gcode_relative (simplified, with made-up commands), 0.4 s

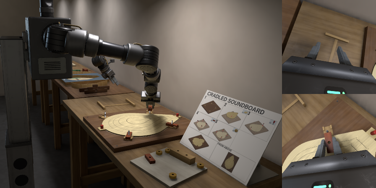R 623 2 90, 27 55 -79, 90 -44 0, 23. L 532 401 154, 60 8 -80, 13 -99 0, 56. Base. Camera -91 -1453 593, 39 88 -26, 92 -40 4

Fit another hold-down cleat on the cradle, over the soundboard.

T1 G91 G1 X2.0 Y4.2 Z-0.5 A0.0 B0.0 C0.0 S0.1
